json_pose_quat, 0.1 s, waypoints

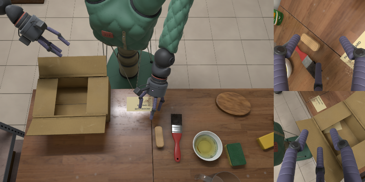R 468 -97 304, 7 72 -69, 92 21 32, 50. L 555 298 134, 66 1 -75, -18 -97 -17, 84. Camera 830 317 1019, -36 -11 -93, -30 96 1
{"right": {"position": [0.468, -0.097, 0.304], "rotation": [0.193, -0.522, -0.755, -0.346], "gripper": 0.050}, "left": {"position": [0.555, 0.298, 0.134], "rotation": [0.048, -0.929, 0.117, -0.349], "gripper": 0.084}}

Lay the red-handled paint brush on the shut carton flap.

{"left": {"position": [0.555, 0.311, 0.130], "rotation": [0.062, -0.927, 0.116, -0.352]}}
